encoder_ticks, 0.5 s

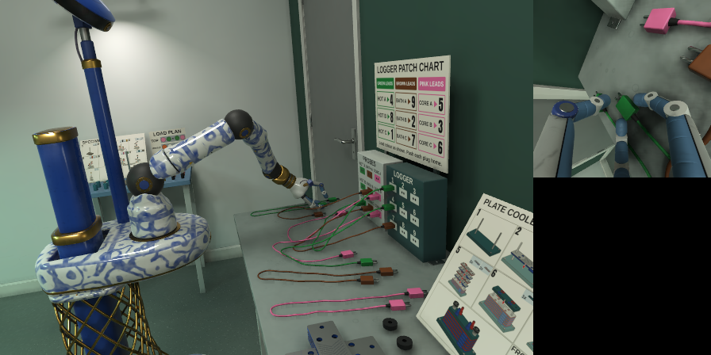R joints -3 62 39 93 57 -48 119, 687 241 22, 76 -1 -65, -65 1 -76, 39, tips 0 -27 146, 25 13 146, -24 12 146. Torso joints 528. Base. Camera 257 -1191 547, 14 95 -26, 98 -18 -10
2019,2755,2487,3106,2692,1507,3405,39,0,-27,146,25,13,146,-24,12,146,528,0,0,2048

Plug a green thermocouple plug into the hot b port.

2015,2765,2484,3097,2693,1504,3407,12,0,-15,146,12,7,146,-14,8,145,528,0,0,2048
